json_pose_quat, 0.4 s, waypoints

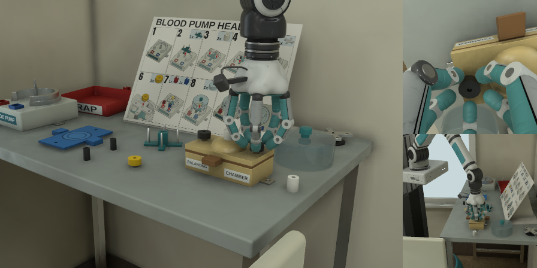R 574 -225 78, 1 0 -100, 76 64 0, 34, tips 0 -25 147, 24 -8 147, 15 20 146, -15 20 147, -24 -8 146. Base. Camera 2 -778 337, 59 75 -30, 79 -62 2
{"arm": {"position": [0.574, -0.225, 0.078], "rotation": [0.003, 0.422, 0.907, 0.000], "gripper": 0.034, "thumb": [0.000, -0.025, 0.147], "index": [0.024, -0.008, 0.147], "middle": [0.015, 0.020, 0.146], "ring": [-0.015, 0.020, 0.147], "little": [-0.024, -0.008, 0.146]}, "base": [0.000, 0.000, 0.000]}

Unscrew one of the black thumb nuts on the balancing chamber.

{"arm": {"rotation": [0.000, 0.750, 0.662, 0.001], "index": [0.023, -0.008, 0.147], "middle": [0.014, 0.021, 0.147], "ring": [-0.014, 0.020, 0.147], "little": [-0.023, -0.007, 0.146]}}
